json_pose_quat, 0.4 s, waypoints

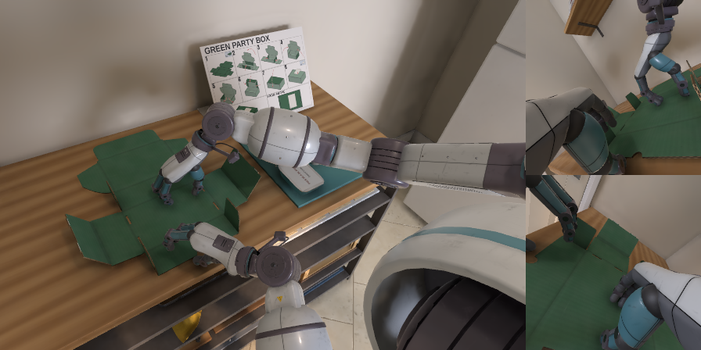R 701 175 884, 6 -1 -100, 15 99 0, 55, tips 21 21 153, 30 96 154, 6 96 154. L 514 249 901, 50 35 -79, -64 -46 -61, 55, tips 21 -22 153, 30 -96 155, 6 -97 155. Base. Camera 64 425 1650, 54 -46 -71, -57 -82 9
{"right": {"position": [0.701, 0.175, 0.884], "rotation": [0.029, 0.076, 0.997, -0.001], "gripper": 0.055, "thumb": [0.021, 0.021, 0.153], "index": [0.030, 0.096, 0.154], "middle": [0.006, 0.096, 0.154]}, "left": {"position": [0.514, 0.249, 0.901], "rotation": [0.287, -0.841, 0.434, -0.149], "gripper": 0.055, "thumb": [0.021, -0.022, 0.153], "index": [0.030, -0.096, 0.155], "middle": [0.006, -0.097, 0.155]}, "base": [0.000, 0.000, 0.000]}

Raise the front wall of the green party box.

{"right": {"position": [0.700, 0.173, 0.873], "rotation": [0.027, 0.078, 0.997, -0.001], "gripper": 0.059, "thumb": [0.023, 0.017, 0.154], "index": [0.029, 0.096, 0.154]}, "left": {"position": [0.523, 0.251, 0.898], "rotation": [0.286, -0.841, 0.434, -0.148], "gripper": 0.058, "thumb": [0.022, -0.019, 0.153], "index": [0.030, -0.097, 0.155]}}
